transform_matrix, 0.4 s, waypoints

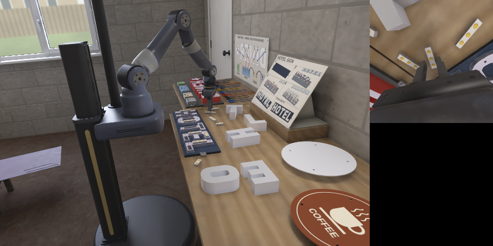R 471 258 41, -1 0 -100, -44 -90 0, 27. Base. Camera 151 -1136 540, 10 92 -38, 99 -14 -7
matrix: 0.897 -0.441 -0.005 0.471 -0.441 -0.897 -0.001 0.258 -0.004 0.003 -1.000 0.041; gripper: 0.027
base: 0.000 0.000 0.000

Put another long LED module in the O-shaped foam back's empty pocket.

matrix: 0.898 -0.440 -0.004 0.471 -0.440 -0.898 0.000 0.258 -0.004 0.002 -1.000 0.017
